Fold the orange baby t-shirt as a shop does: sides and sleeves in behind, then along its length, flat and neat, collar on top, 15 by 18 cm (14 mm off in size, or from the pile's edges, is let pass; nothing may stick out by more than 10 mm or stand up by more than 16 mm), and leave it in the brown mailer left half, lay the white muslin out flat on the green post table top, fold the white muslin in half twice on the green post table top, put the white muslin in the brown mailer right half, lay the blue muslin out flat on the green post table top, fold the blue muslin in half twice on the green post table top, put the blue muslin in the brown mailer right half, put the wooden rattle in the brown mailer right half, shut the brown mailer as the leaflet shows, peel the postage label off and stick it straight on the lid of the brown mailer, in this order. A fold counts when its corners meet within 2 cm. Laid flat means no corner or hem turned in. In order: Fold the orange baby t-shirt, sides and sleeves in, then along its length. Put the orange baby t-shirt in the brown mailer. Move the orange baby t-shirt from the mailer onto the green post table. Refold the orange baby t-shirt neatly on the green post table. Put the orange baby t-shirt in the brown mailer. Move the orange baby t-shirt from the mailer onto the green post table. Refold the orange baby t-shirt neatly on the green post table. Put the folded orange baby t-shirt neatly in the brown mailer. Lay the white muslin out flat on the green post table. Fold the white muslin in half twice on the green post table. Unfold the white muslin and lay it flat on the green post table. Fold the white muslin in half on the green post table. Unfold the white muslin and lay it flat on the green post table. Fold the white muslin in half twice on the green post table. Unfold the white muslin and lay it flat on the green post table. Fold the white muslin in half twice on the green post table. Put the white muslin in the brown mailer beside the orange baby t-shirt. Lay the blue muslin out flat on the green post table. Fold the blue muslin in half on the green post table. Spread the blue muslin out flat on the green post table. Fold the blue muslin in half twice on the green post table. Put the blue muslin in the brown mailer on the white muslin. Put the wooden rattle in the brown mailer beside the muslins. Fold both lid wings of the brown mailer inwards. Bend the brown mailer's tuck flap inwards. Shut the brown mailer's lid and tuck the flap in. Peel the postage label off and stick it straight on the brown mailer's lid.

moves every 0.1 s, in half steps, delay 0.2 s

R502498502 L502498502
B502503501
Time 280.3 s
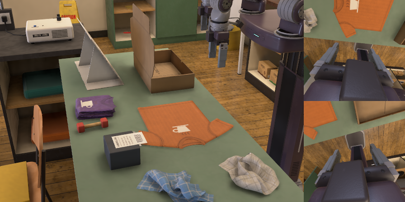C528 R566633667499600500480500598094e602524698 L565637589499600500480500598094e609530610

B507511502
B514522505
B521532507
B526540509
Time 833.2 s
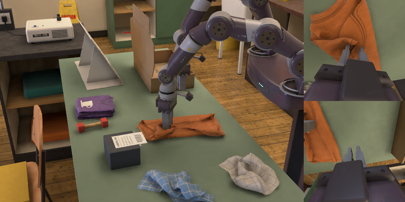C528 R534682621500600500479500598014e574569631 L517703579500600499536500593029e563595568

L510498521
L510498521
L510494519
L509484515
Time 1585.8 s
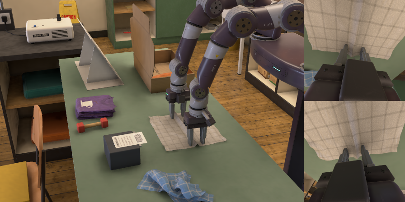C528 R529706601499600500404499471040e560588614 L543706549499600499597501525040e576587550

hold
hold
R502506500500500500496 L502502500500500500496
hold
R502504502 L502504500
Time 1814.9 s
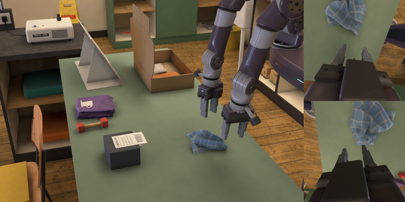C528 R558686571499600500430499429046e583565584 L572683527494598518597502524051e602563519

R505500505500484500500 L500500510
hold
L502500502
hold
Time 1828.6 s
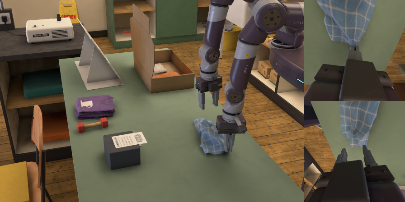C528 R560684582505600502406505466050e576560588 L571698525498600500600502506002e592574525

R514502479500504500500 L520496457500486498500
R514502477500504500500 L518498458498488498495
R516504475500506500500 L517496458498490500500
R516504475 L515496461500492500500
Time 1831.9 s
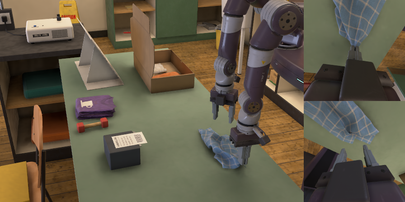C528 R571688563505600502417503555053e582564571 L578697506499600499597501523002e594572510

R504502489500532502500
R504502491500532502503
R506502491502532500500
R506502491502532500500
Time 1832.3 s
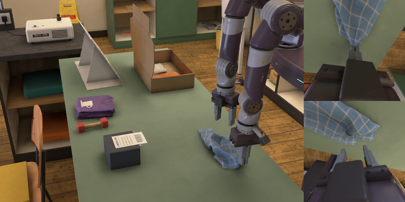C528 R572689560505600502433501574053e583565569 L578697506499600499597501523002e594572510

R504502491502532502500
R504502491500530502500
R507502493500528500500
R505502493502526500500
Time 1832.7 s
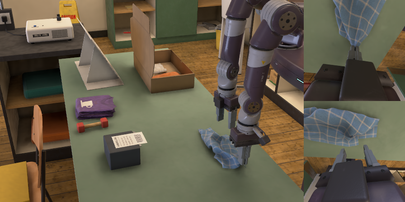C528 R573690558505600503453500588056e584565567 L578697506499600499597501523002e594572510

R503502495502520502500
R504500497500514502500
R504500499500508500500
hold
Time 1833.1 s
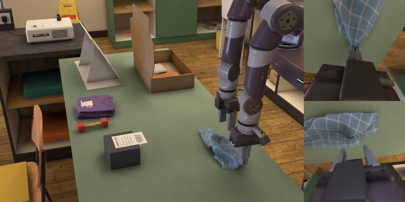C528 R574691556505600503470499595056e585566566 L578697506499600499597501523002e594572510

hold
hold
hold
R504502499498498500500
R508510499498496502497
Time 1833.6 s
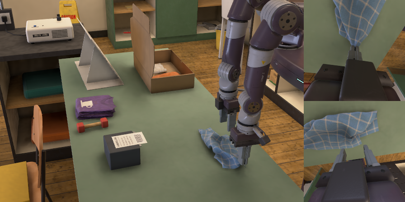C528 R574691556505600503472499596056e585566566 L578697506499600499597501523002e594572510

R512516500498494502500
R516518497499492504497
R516522497499490504500
R516526499498488502500
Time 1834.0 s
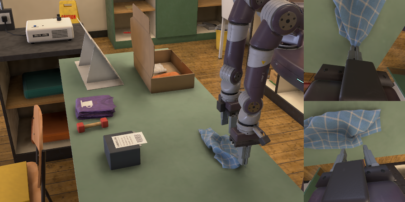C528 R576694555503600502468499595052e585569564 L578697506499600499597501523002e594572510

R510528500498490502500
R504528499499494504500
R502526500
R502522502
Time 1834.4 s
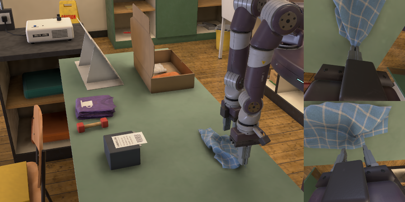C528 R578701555501600501461499592052e585575561 L578697506499600499597501523002e594572510

R500518502
R500514502
hold
R500500502
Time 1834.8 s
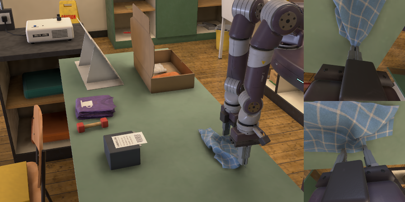C528 R578706555501600501461499592052e584579560 L578697506499600499597501523002e594572510

R500498502502500502497
R502498502502500502496
hold
hold
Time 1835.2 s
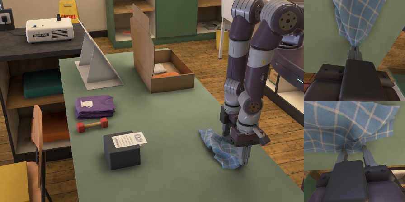C528 R578706555501600501461499592048e584579560 L578697506499600499597501523002e594572510

hold
R502498502500500500500
hold
R502500502500500500503
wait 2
R500498502500500500497
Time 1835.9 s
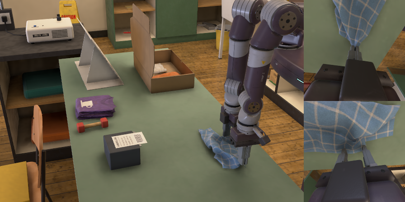C528 R578706555502600502461499592051e584579560 L578697506499600499597501523002e594572510

hold
hold
hold
R501498506503500495500
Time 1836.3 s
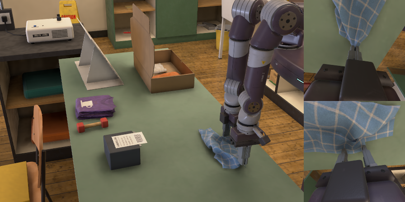C528 R578706555502600502461499592048e584579560 L578697506499600499597501523002e594572510

R505496503504500489500
R506496499502500489503
hold
hold
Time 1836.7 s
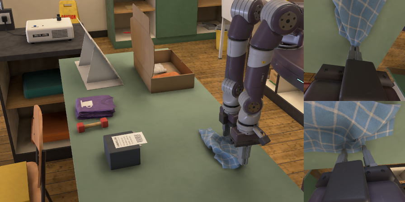C528 R579705555507600504461499592049e583579560 L578697506499600499597501523002e594572510

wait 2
R500500502
R500504500
R500506500
R502504502500500500497
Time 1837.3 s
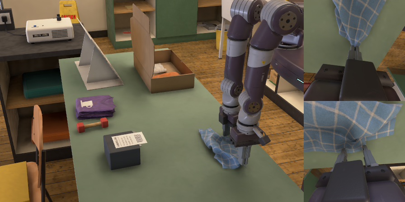C528 R578706555508600504461499592051e583580560 L578697506499600499597501523002e594572510

R502504502
hold
R501504504500502500497
hold
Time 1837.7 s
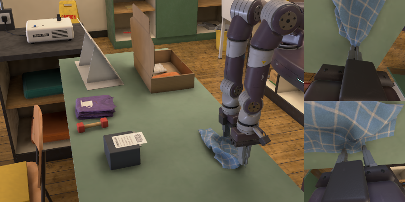C528 R578706555508600504461500592048e583580561 L578697506499600499597501523002e594572510

R501504506500500500497
R501504508
R501502508502500500496
R501502508
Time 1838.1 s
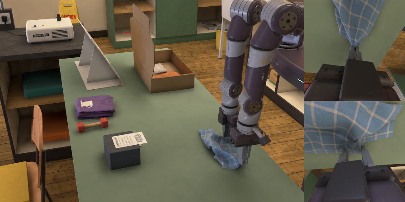C528 R578706555507600503461500592042e582580561 L578697506499600499597501523002e594572510

R501504508500500500496
R501504508
R501504508500500500496
R500504508
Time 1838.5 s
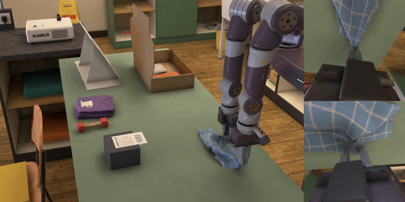C528 R578706556507600503461500592034e582580562 L578697506499600499597501523002e594572510

R500502510502500500495
R502504510
R501504508500500500496
R502504510
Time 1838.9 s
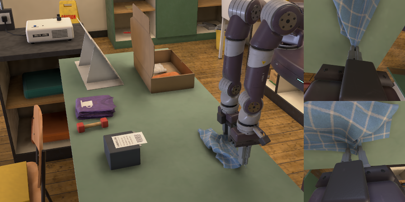C528 R577706557507600503461500592026e581580562 L578697507499600499597501523002e594572510

R502504510502500500496
R501504508
R501504508502502500495
R502504510
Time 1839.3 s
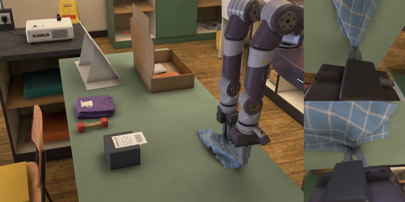C528 R577706558507600503461500592018e581580563 L578697507499600499597501523002e594572510

R502504510500500500497
R501504508
R502504510502500500495
R502502512502500500495
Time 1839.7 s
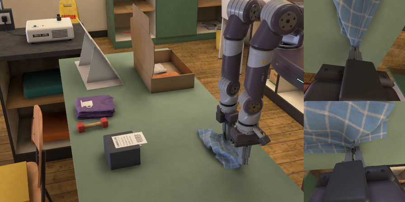C528 R576706559507600503461500592011e580580564 L578697507499600499597501523002e594572510

R502504512
hold
hold
hold
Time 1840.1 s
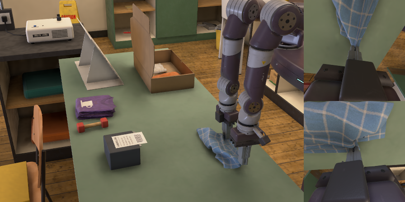C528 R576706559507600503461500592004e580580564 L579697507499600499597501523002e594572510

hold
hold
R503494504502504498500 L500496498499500496500
R499482496500508498500 L498496500502500489500
R491468496500508500500 L494494503502500489500
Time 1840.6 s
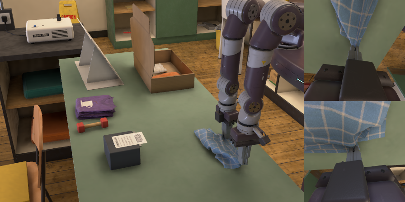C528 R575705559507600503462500593003e580579564 L579697507500600500597500523002e593572510

R485456497500506502495 L493490505501500494500
R478448500499506504500 L487476507500500500500
R472444503499504506500 L481460508499500504500
R469442506499504506500 L481448508499500504500
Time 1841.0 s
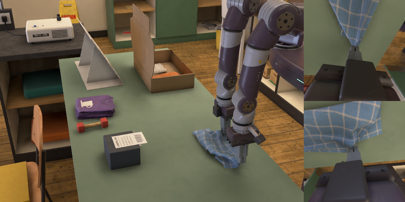C528 R572696558506600501467501595002e581571567 L576694508505600501597495523002e593571511

R467442506499504506500 L479438508499500504500
R467442506499504506500 L475436507499498506500
R464444505499504506500 L474440505499500506500
R462446503499504506500 L472446505499500506500
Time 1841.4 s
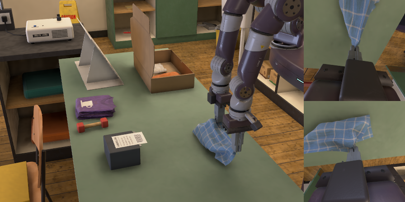C528 R564684559501600500470500595002e583561573 L571681509500600500597500524002e598560513

R460446503499504506500 L468448504497500507500
R460446502500502508500 L466450502497500507500
R460448502500502508500 L466450502499500506500
R460450502499502506500 L464450503499500506500
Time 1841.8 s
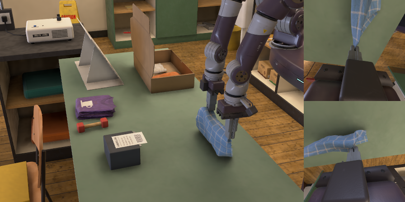C528 R555672560496600499472500596002e586553578 L564670510495600498597505523002e602553515

R457450500497502507500 L462452503499500506500
R455450498497502507500 L458452504499500506500
R453450501499504506500 L458454502499500506500
R451452501499504506500 L457454500497500507500
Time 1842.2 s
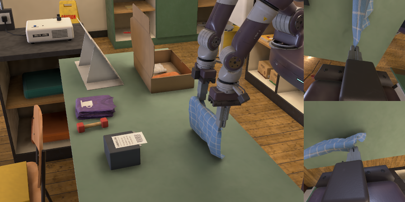C528 R545661560491600498474500597002e588548583 L555659510491600497597510523002e605549516

R453454499499502506500 L455456500497500507500
R453456497498502509500 L455458500498500509500
R451458497498502511500 L453458499498500511500
R447460498498500511500 L449460499498500511500
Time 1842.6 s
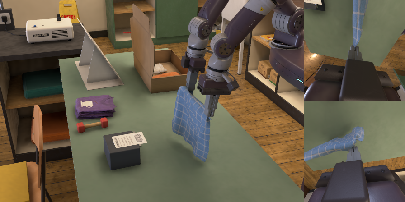C528 R534650559486599497476500597002e588547585 L545649510485599496596515523002e606547517

R444462496496500513500 L447460498498500511500
R444462496496500513500 L444462496496500513500
R444464496498500513500 L442464497496500513500
R448468496498500511500 L449468497498500513500
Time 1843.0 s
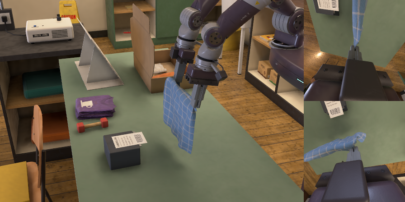C528 R522642559478597495476500597002e587547587 L533641510477597494595523522002e604548517

R452470495496500511500 L453468497498500513500
R463476497498500509500 L463474497498500509500
R475480499499500506500 L473480499497500507500
R488488500499500504500 L488490500
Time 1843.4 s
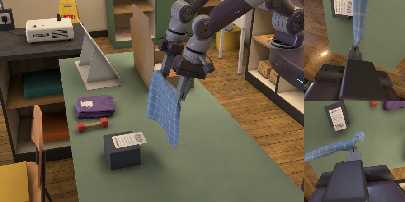C528 R511636558471596493476500597002e584549587 L522634509471595492593530522002e602550517

L498496500
L502498500500500502500
hold
hold
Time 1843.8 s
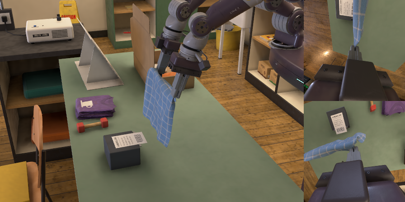C528 R509634558470595493476500597002e584550588 L520633509469595492592532522002e601551518

R502498500
L502498502
hold
hold
